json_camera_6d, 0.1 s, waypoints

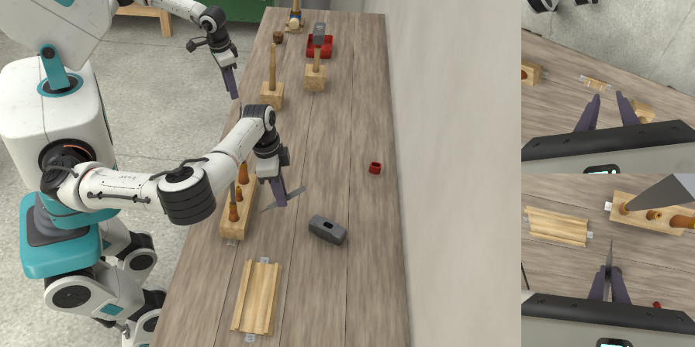R 55 65 1187, 23 72 65, 10 -69 72, 14. L -93 -269 1518, 17 67 72, -35 -65 68, 39. Base. Camera 1813, 0 -72 -69
{"right": {"position": [0.055, 0.065, 1.187], "rotation": [-0.967, 0.105, 0.230, 0.097, -0.686, 0.721], "gripper": 0.014}, "left": {"position": [-0.093, -0.269, 1.518], "rotation": [-0.921, 0.369, -0.126, -0.352, -0.646, 0.678], "gripper": 0.039}, "base": [0.000, 0.000, 0.000]}

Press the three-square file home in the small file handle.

{"right": {"position": [0.019, -0.007, 1.199], "rotation": [-0.829, 0.327, 0.454, 0.125, -0.682, 0.721], "gripper": 0.008}, "left": {"position": [-0.093, -0.270, 1.518], "rotation": [-0.917, 0.378, -0.131, -0.361, -0.641, 0.677], "gripper": 0.039}, "base": [0.000, 0.000, 0.001]}
